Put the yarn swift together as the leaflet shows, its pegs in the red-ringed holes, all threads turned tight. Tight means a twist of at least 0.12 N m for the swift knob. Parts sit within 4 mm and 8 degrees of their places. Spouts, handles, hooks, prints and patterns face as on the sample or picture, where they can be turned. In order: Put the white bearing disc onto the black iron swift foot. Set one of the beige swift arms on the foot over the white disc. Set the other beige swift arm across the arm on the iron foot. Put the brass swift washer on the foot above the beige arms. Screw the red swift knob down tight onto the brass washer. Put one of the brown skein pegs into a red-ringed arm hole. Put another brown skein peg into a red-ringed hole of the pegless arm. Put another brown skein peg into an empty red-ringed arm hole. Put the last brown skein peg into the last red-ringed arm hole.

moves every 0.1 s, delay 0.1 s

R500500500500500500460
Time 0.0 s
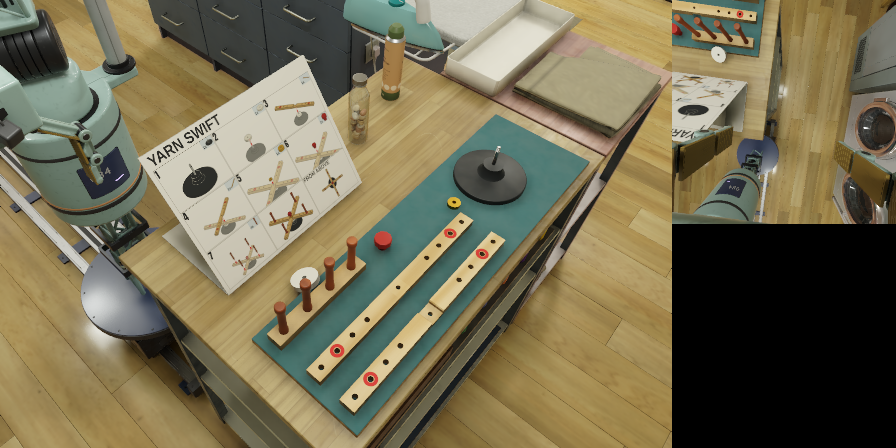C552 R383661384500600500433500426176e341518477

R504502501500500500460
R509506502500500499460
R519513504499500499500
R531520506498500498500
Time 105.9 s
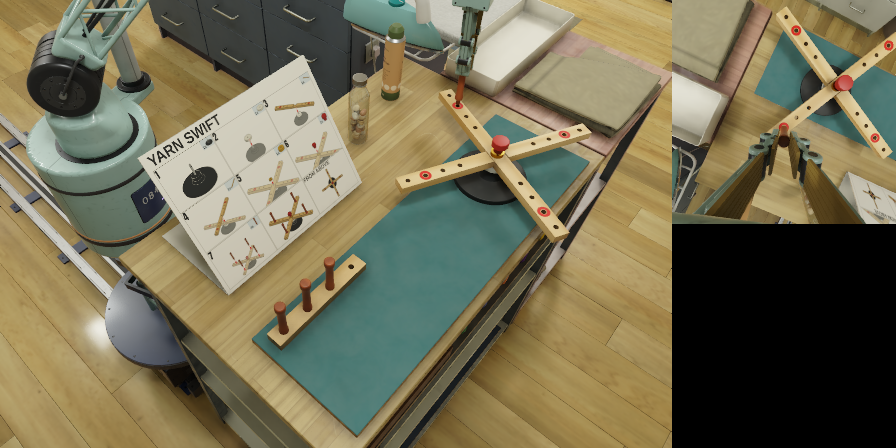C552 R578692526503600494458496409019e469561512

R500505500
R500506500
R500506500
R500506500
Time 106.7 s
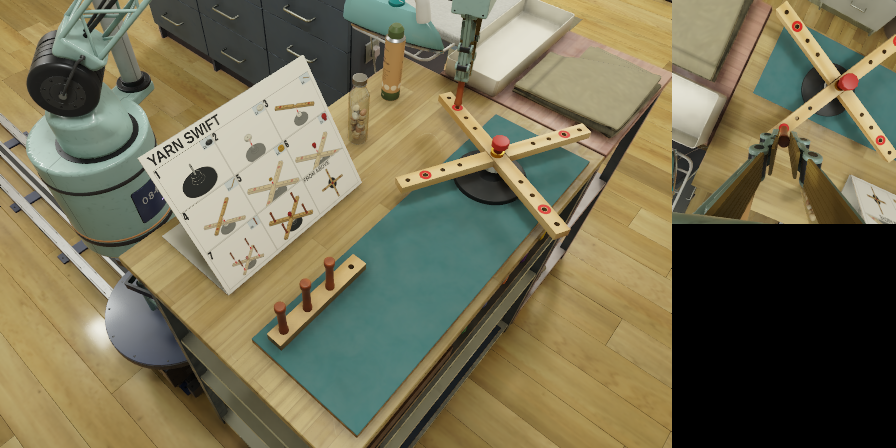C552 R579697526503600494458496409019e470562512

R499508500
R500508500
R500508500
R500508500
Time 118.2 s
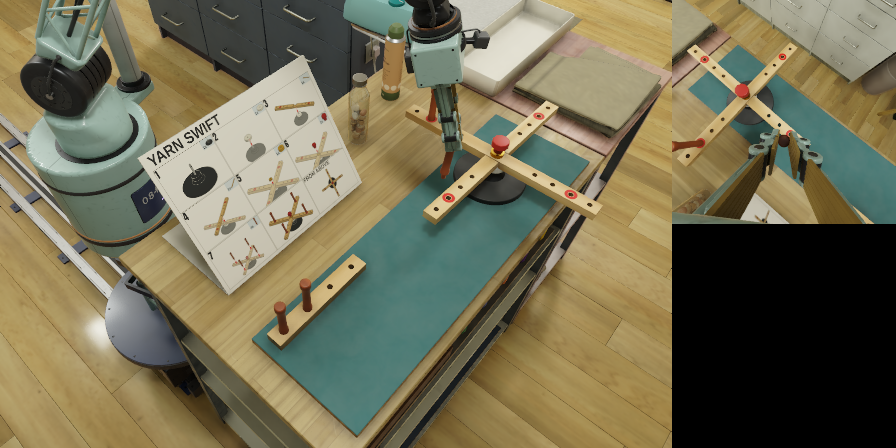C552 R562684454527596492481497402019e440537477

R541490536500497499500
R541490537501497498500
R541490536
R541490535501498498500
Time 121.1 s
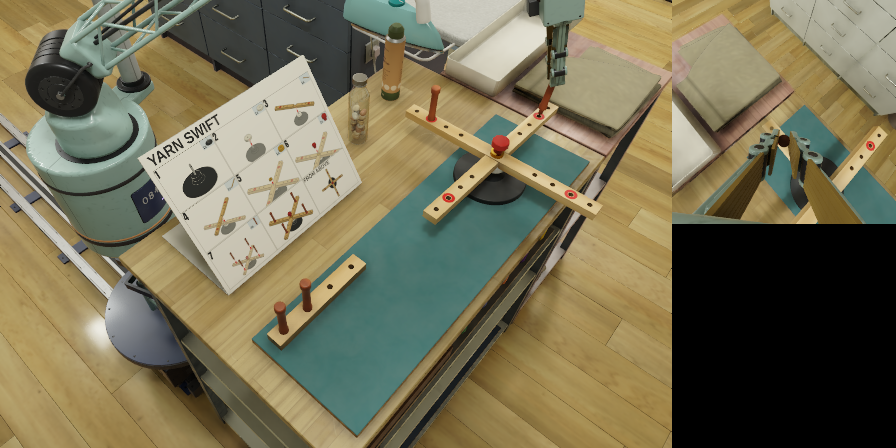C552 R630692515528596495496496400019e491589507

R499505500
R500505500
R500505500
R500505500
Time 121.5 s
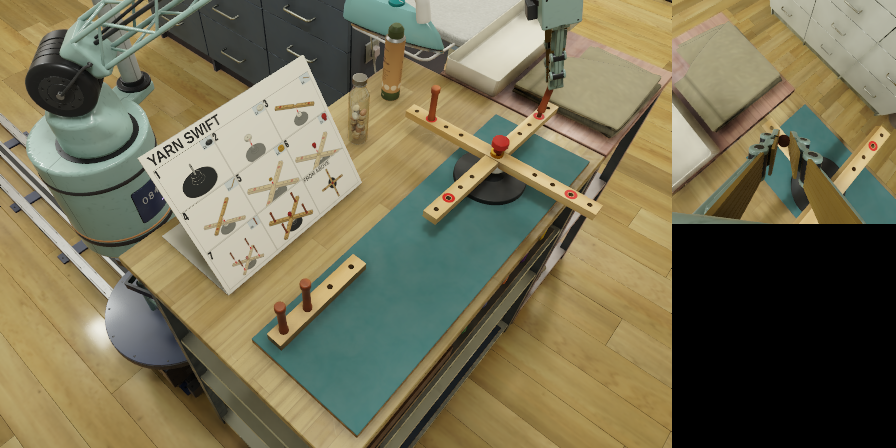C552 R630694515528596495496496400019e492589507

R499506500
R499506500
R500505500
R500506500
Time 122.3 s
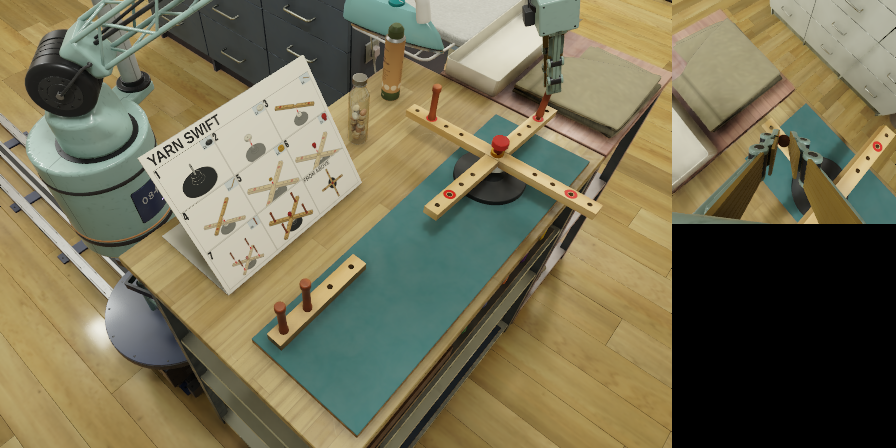C552 R630697515528596495496496400019e492589507

R500510500
R500511500
R500511500
R500511500
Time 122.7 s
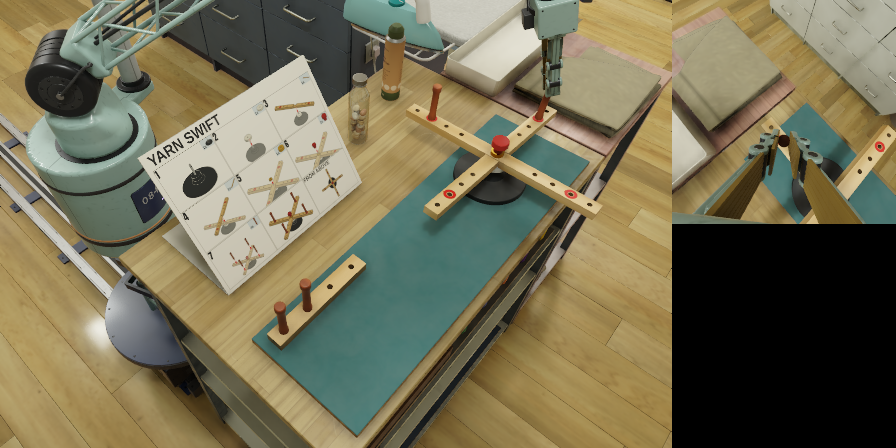C552 R630699515528596495496496400019e492590507

R500511500
R500511500
R500512500
R500512500
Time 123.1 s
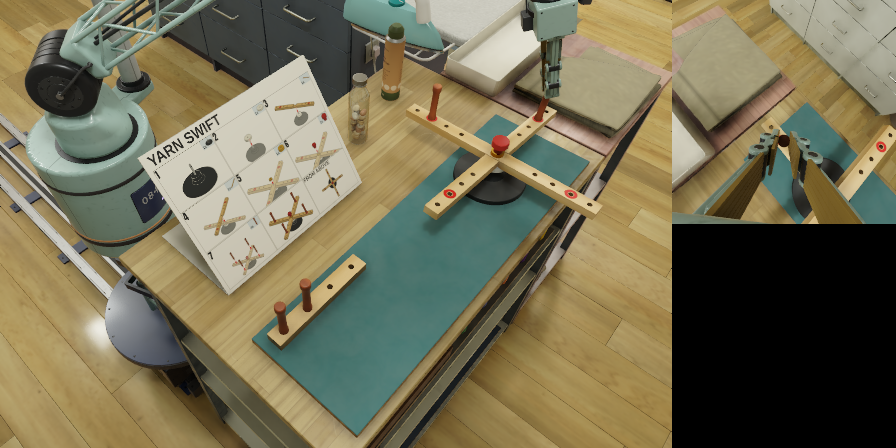C552 R630700515528596494496495400019e493590507

hold
hold
R500513499
R500514499
R500515499
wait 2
R500516499
R500518499
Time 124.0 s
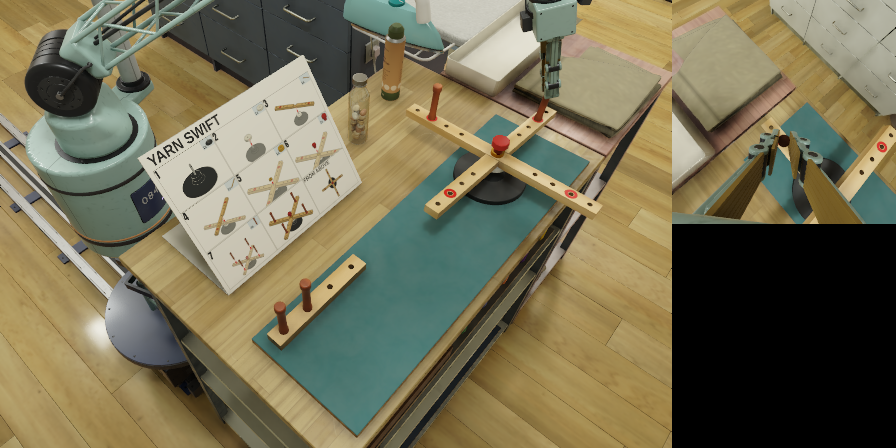C552 R630701515529596495496495400019e492590507

R500518499
hold
hold
R495502499502500500500
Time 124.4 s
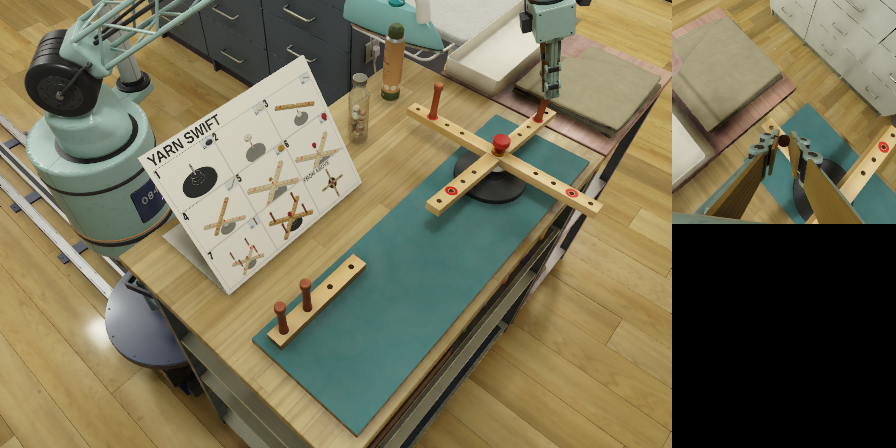C552 R630701515529595495496496400019e492590507

R491489499504500498517
R492489500
R498496500
hold
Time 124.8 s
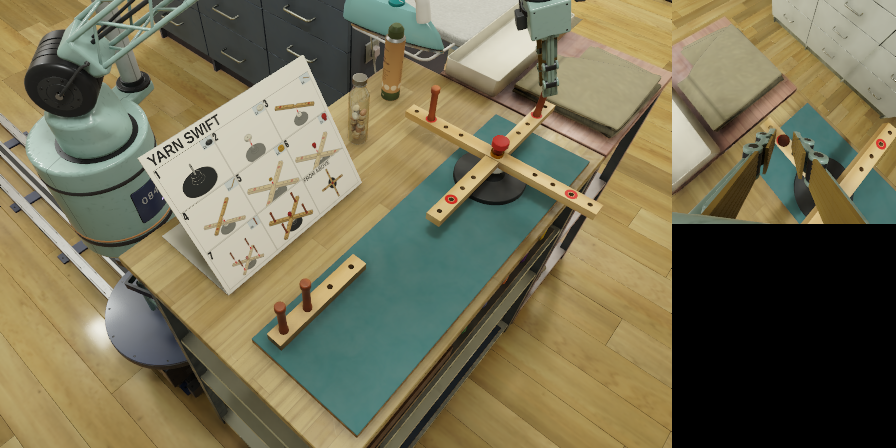C552 R628698515532595498496499400037e488583505

R500498500
R499492500
R499487499
R492477492500501500500
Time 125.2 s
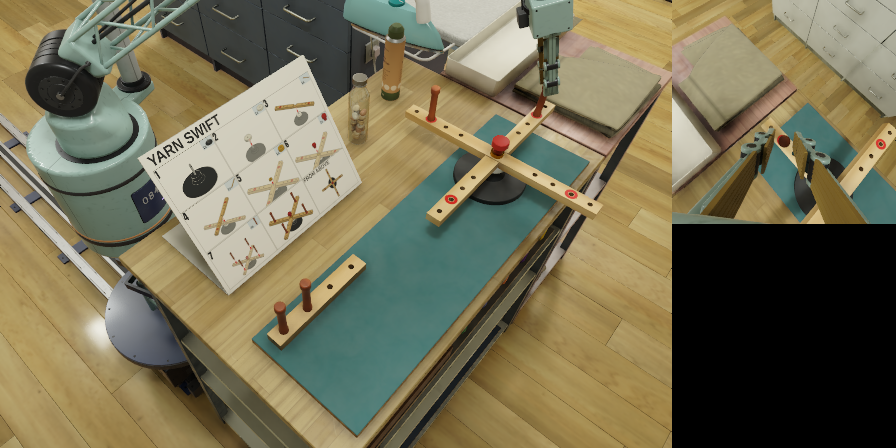C552 R628696515531595498496499400036e488584505

R483473484500502500503
R470482474500502500500
R463496466500502500500
R459503462501503501500
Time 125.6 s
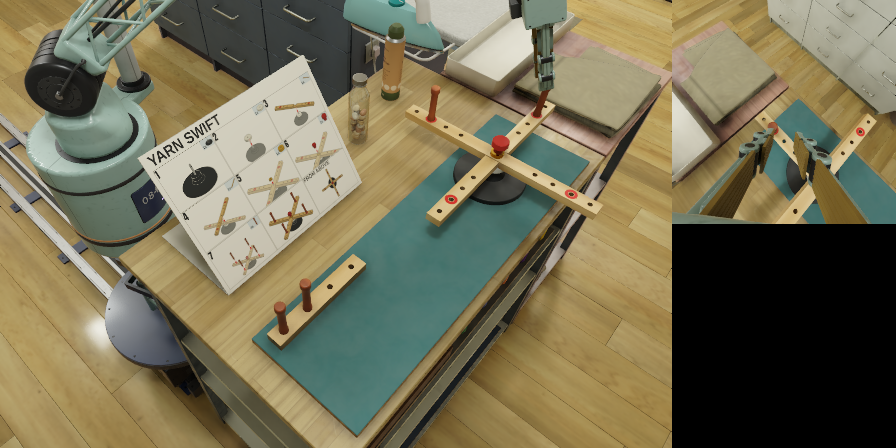C552 R618688506532595497494499400039e481573502

R459502462
R459502462500503502500
R460502462499503502500
R460502462499503502500
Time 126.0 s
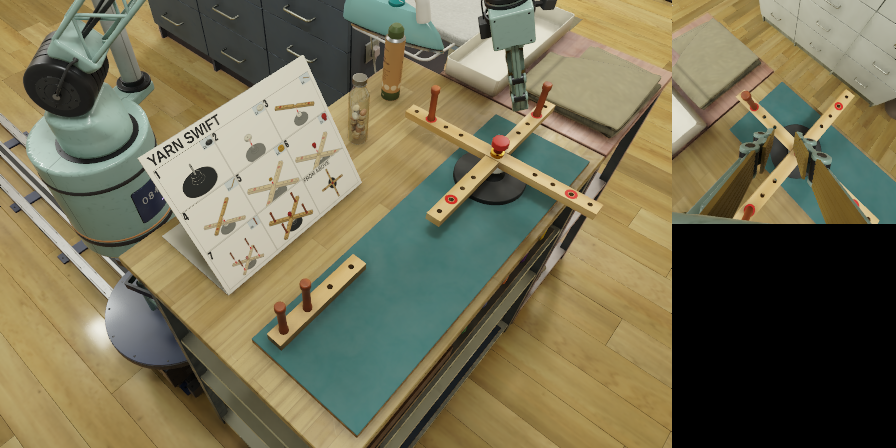C552 R600689490533594497490501401039e468558493

R459502463499503502500
R459503462500503503500
R460503463500503503500
R460502462499503502500
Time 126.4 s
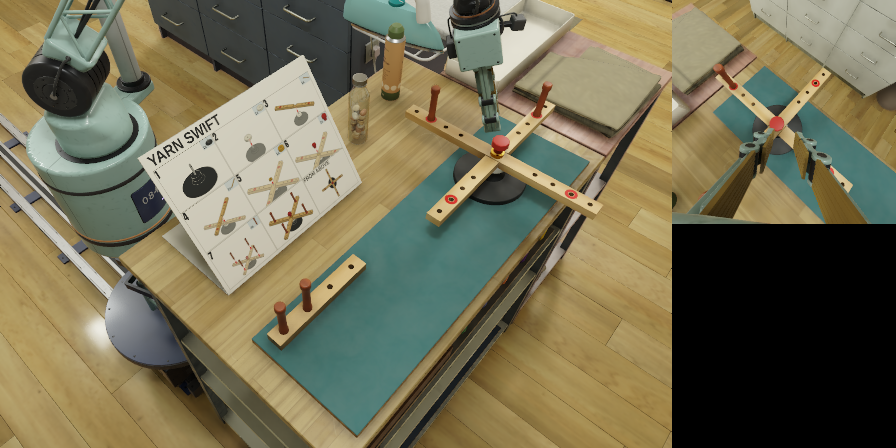C552 R582690473533594496486501401039e456548485

R460502463499503502500
R459502463499503502500
R460503462500503502500
R460502462500503503500
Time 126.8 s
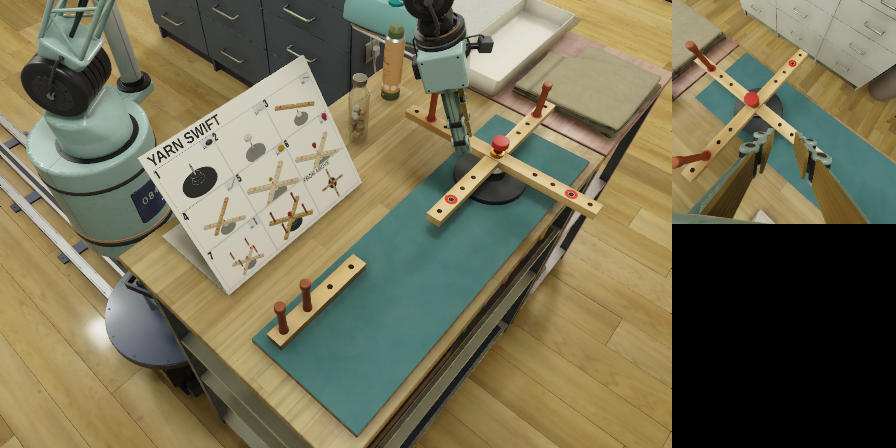C552 R564691457533594494482501402039e445540478

R460502462499503503500
R460503462499503502500
R459503462499503502500
R459502462499503502500
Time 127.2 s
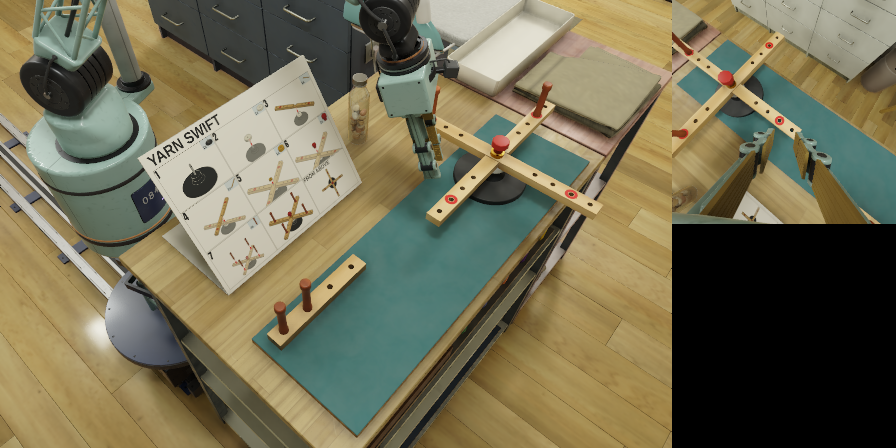C552 R546692441532595493478501403039e435535471

R460503463500503502500
R460503462500503502500
R460503462499503502500
R460502463499504502500
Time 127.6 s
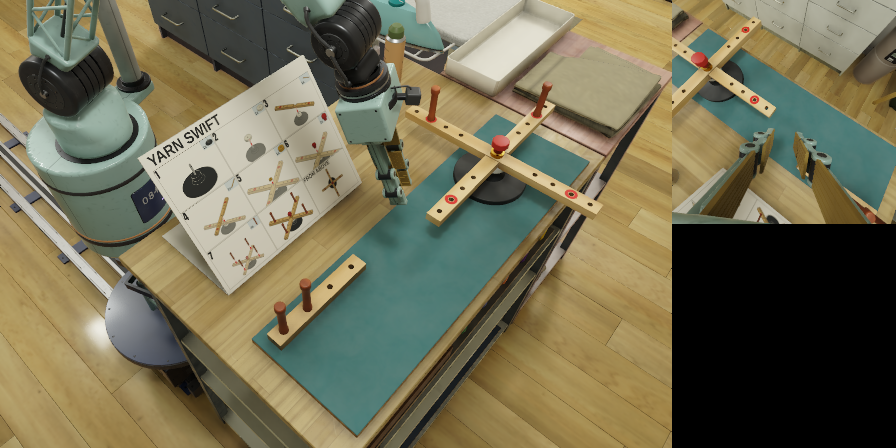C552 R529693424531595493474501403039e425531464

R459502462499504502500
R459503462499503502500
R460503462499503502500
R460502462499503502500
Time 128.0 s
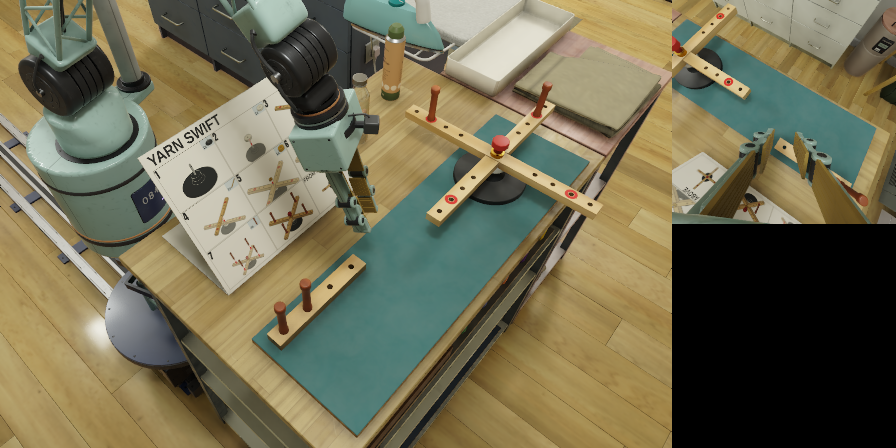C552 R510694408531595491470501405039e416528457

R459502462499503502500
R460503462499503501500
R461504463499503501500
R468507470499503502500
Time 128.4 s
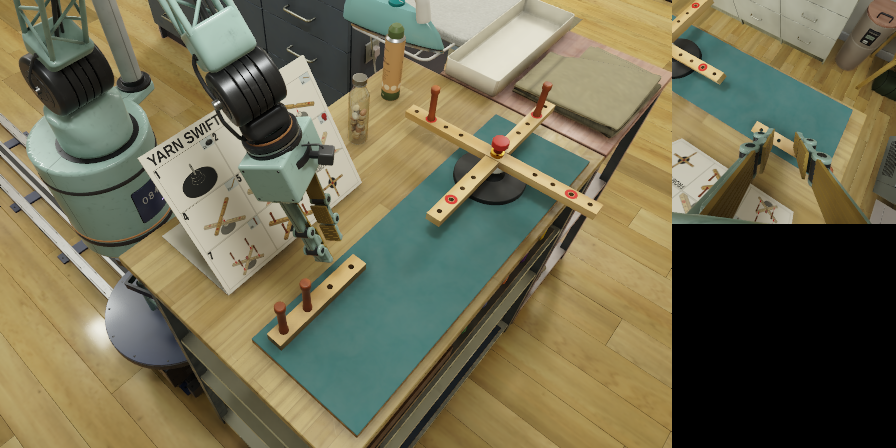C552 R493695392531595490466502406039e407526450

R478510479
R489513489
R495513495499501502500
R500509500
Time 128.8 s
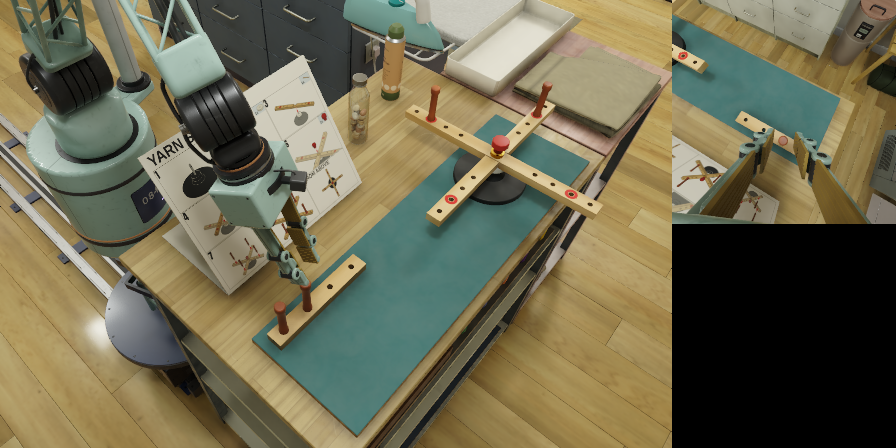C552 R484699384530595490464501407039e404527445

R501504501499501501500
R500502500
hold
hold
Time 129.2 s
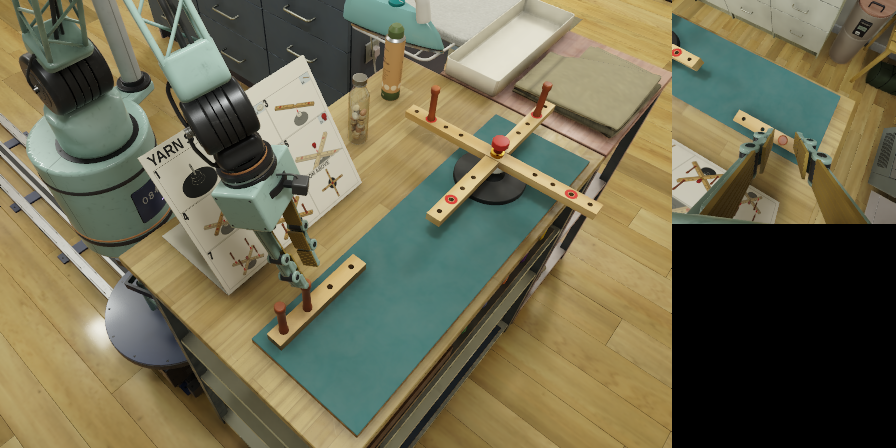C552 R484701384529595489463500407039e406528444

hold
R500505500
R500511500
R500518500
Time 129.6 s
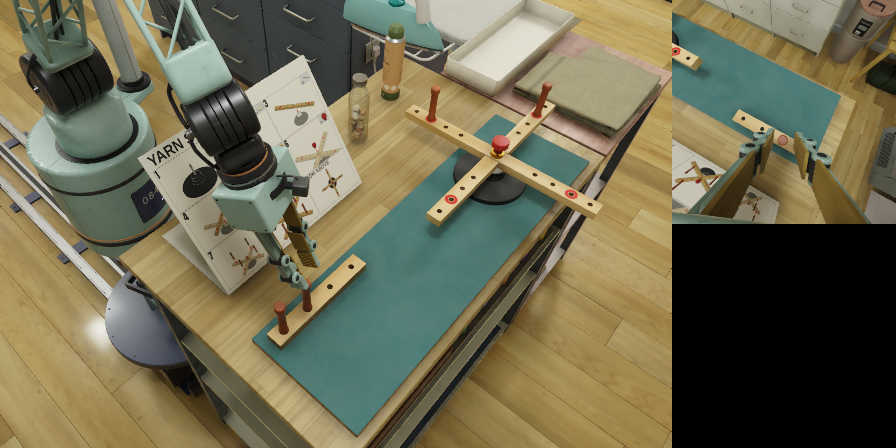C552 R484702384528595489463500407039e406528443

R500521500
R500520500
R500516500
R500510500
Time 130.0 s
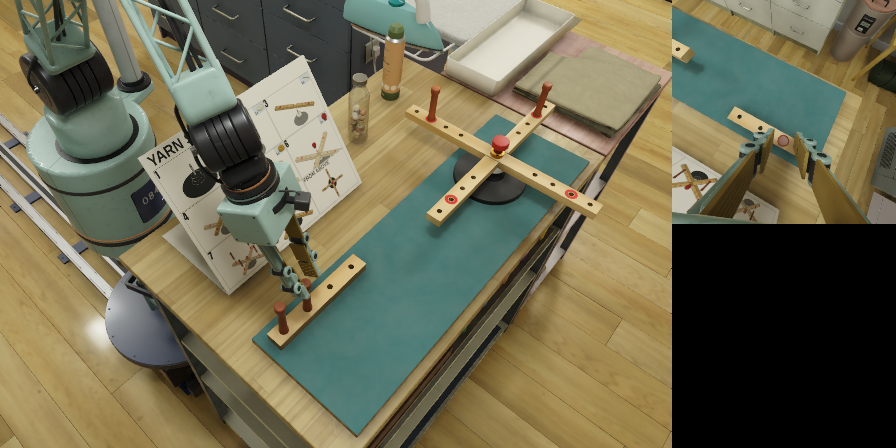C552 R484711384528595489463500407039e411532439

R500505500
hold
hold
hold
R500500500500500500473
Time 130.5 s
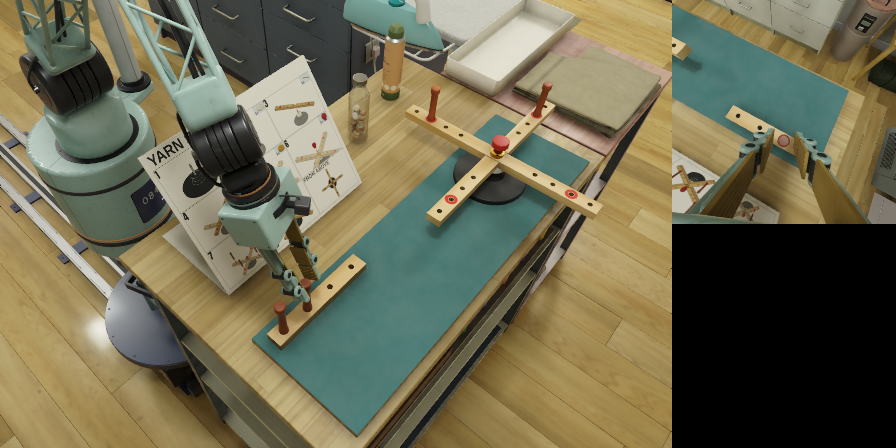C552 R484713384528595489463500407039e413533437

hold
hold
hold
hold
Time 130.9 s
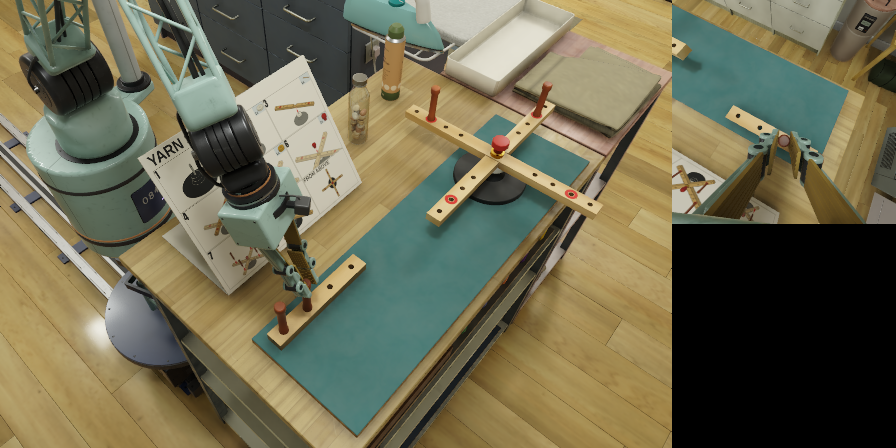C552 R484713384528595489463500407020e413533437

hold
hold
R500500500500500500490
hold
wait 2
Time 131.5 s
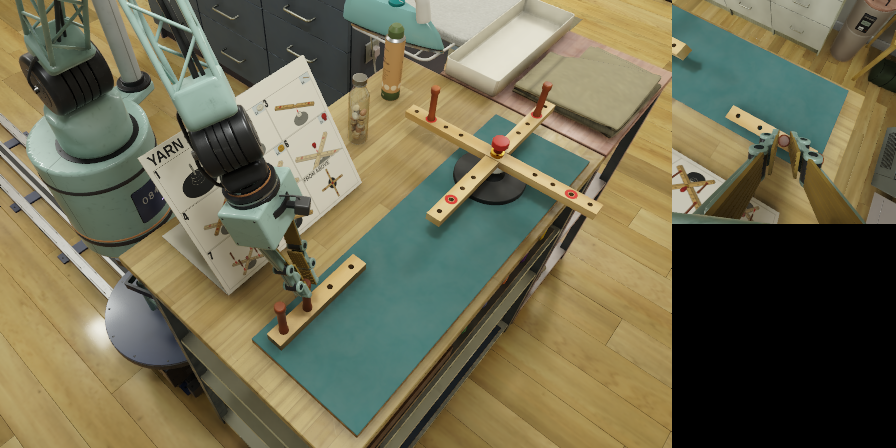C552 R484713384528595489463500407019e413533437

hold
hold
R500494500
R501486500
R506475503
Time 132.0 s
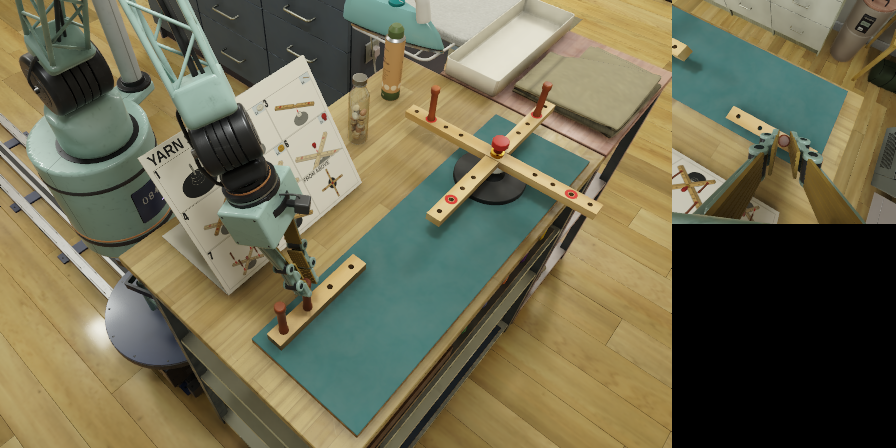C552 R484711384529595489463500407019e413533438

R515469506
R529476513500499500500
R542487518500498500500
R550494521501498500500
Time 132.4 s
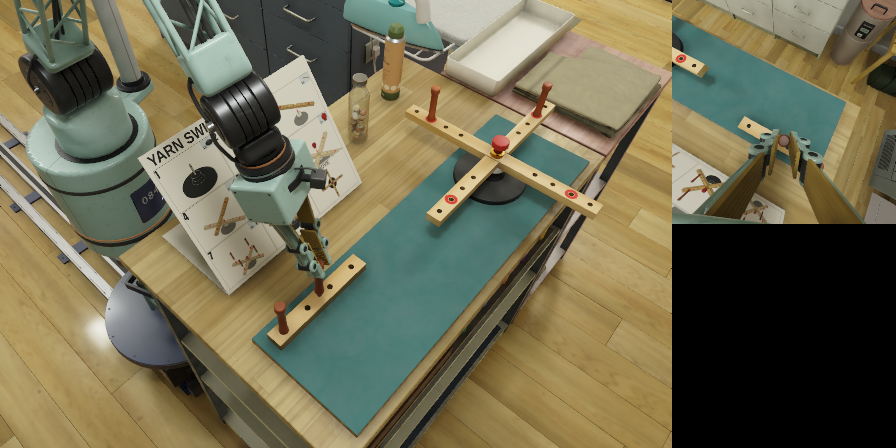C552 R493700388528595488464499407019e410529445

R550494522501498499500
R549494521501498498500
R549495521501498498500
R550495521501498498500
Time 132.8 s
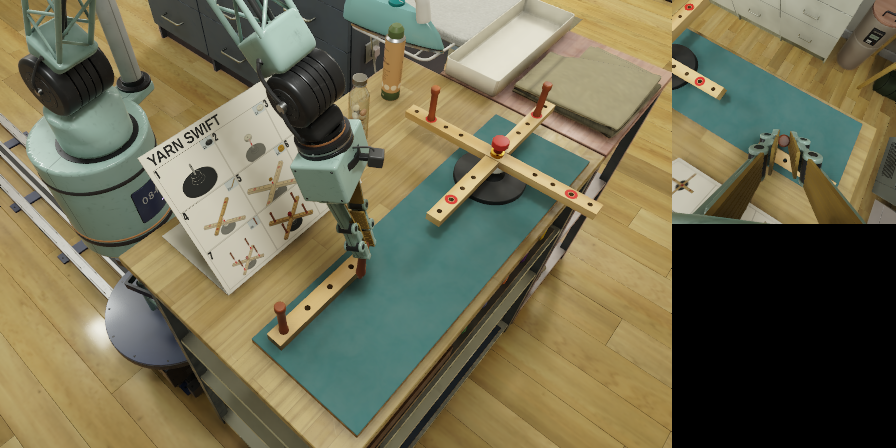C552 R515698397527596490466499406019e420532449

R549495522501498498500
R550495522501498498500
R550495522501498498500
R549495522501497498500
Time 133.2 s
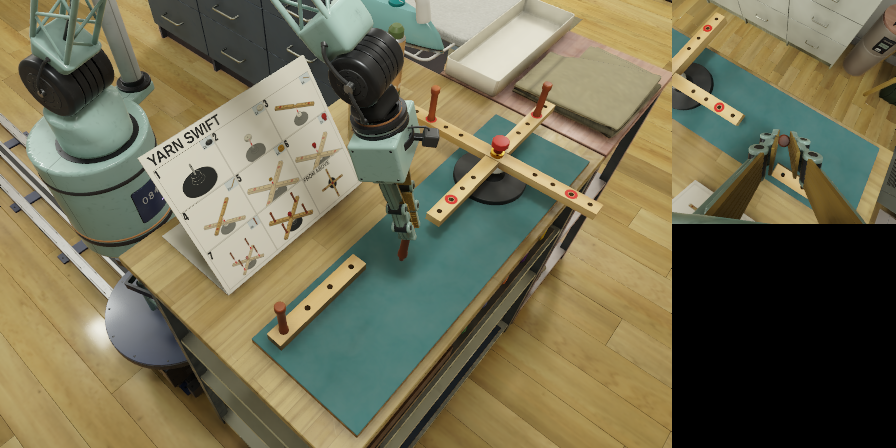C552 R536695406526596491468500405019e432537453

R549495521
R548495521500498498500
R549495521500498498500
R549495521501498499500
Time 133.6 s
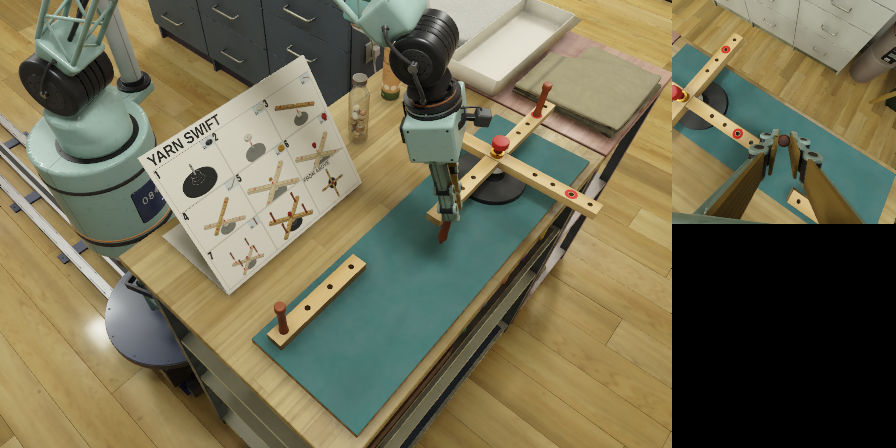C552 R557693415526596492471500404019e443543456

R549496521
R549496521501498498500
R549495521
R549495521500498498500
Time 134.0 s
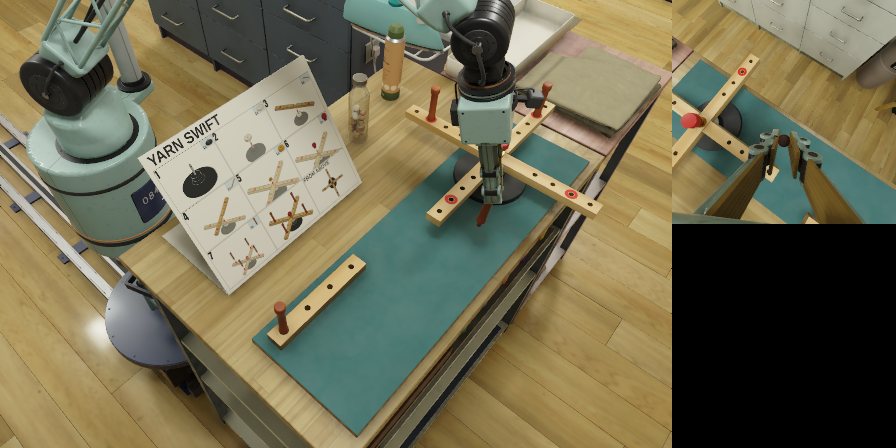C552 R579691424526596493473500404019e456552460

R549496521500498498500
R549496521501498498500
R548495521501498497500
R549495520500498497500
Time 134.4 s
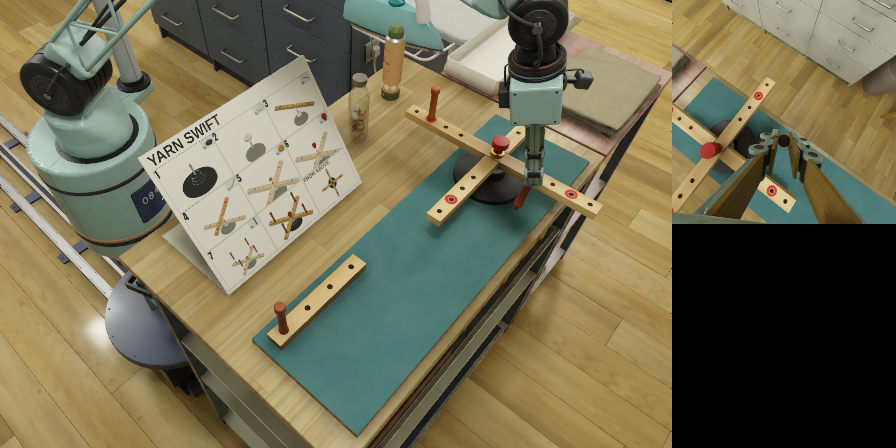C552 R600688433525597495475501403019e470564463

R549495520500498498500
R549496521501498498500
R547497520501498498500
R540499516
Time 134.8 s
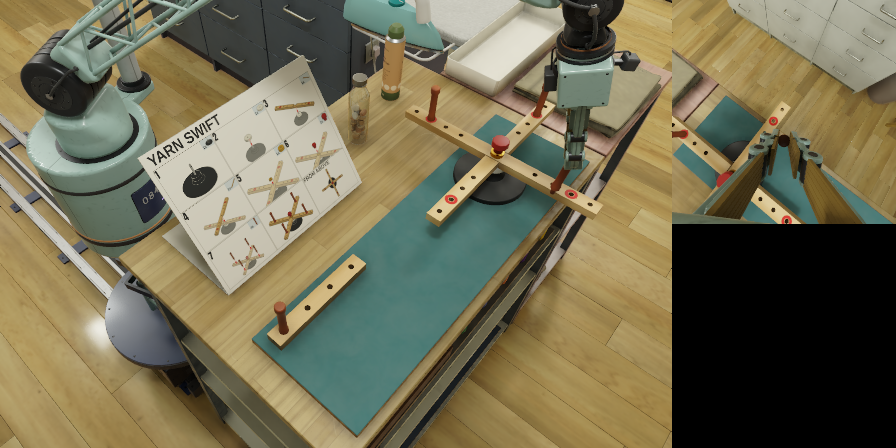C552 R621686442525597496478501402019e484580467

R531502512500499497500
R519507507500499497500
R509510503
R503511501
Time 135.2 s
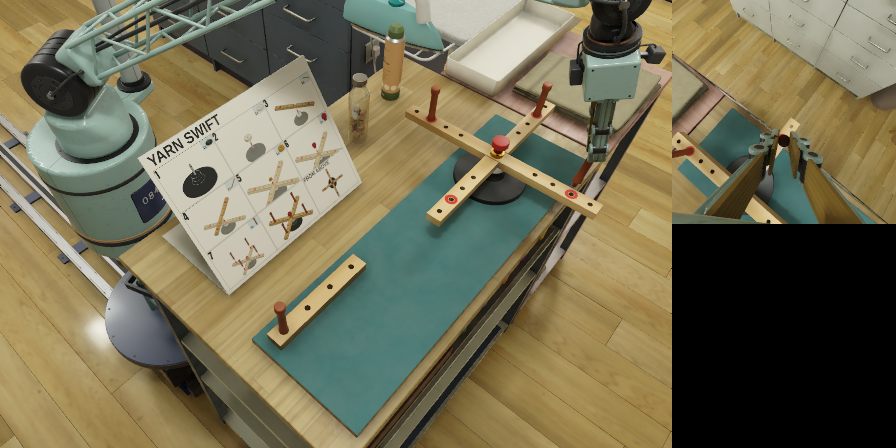C552 R633687447526596496479501402019e494595469

R500508500
R499504500
R500503500
hold
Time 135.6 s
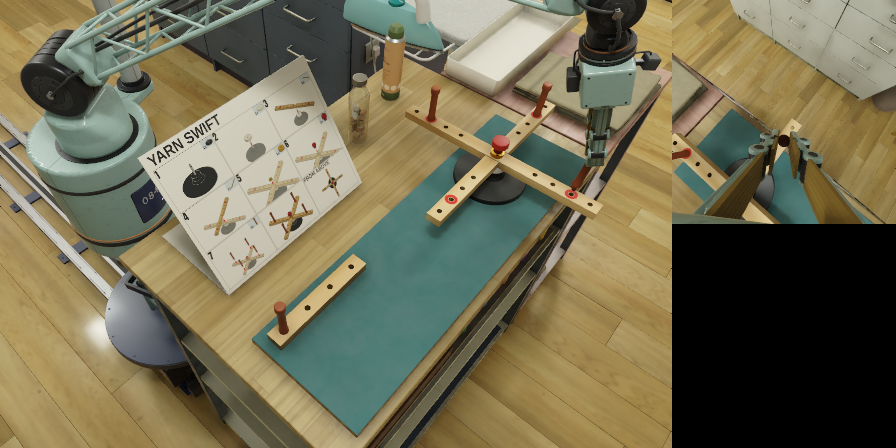C552 R633690447527596496480502402019e494595469

R500501500
hold
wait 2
R500502499
R499504498
